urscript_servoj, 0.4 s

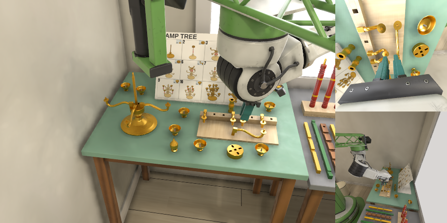R joints 102 105 -126 124 -89 43 137, 547 -216 92, 11 15 -98, -84 54 -1, 17. Torso joints 417. Base. Camera -120 425 765, 73 -36 -59, -47 -88 -4
servoj([1.7723, 1.8319, -2.2060, 2.1566, -1.5458, 0.7565, 2.3841])
rq_move(210)
set_torso([0.417])
set_base([0.000, 0.000, 0.0000])

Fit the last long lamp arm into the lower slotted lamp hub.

servoj([1.8377, 1.7516, -2.2213, 2.1966, -1.6961, 0.7770, 2.5531])
rq_move(208)
set_base([0.000, 0.000, -0.0002])
